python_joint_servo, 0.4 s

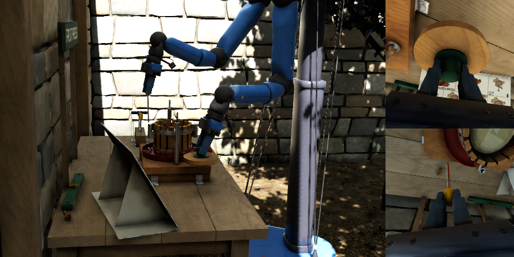R joints -25 33 78 -1 -98 1, 616 34 332, 22 8 -97, -40 92 -1, 16. L joints 34 -8 102 8 -72 -20, 417 408 162, 38 10 -92, -26 97 0, 33. Torso joints 786. Base. Camera 626 2206 642, -10 -97 -21, -100 9 2
right.servo_j([-0.442, 0.581, 1.365, -0.016, -1.713, 0.022])
right.gripper.move(0.016)
left.servo_j([0.592, -0.145, 1.777, 0.133, -1.250, -0.352])
left.gripper.move(0.033)
torso.move(0.786)
base.move(0.000, 0.000, 0.000)

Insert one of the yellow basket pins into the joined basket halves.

right.servo_j([-0.570, 0.687, 1.253, 0.005, -1.685, 0.011])
right.gripper.move(0.000)
left.servo_j([0.590, -0.148, 1.784, 0.132, -1.251, -0.350])
left.gripper.move(0.000)
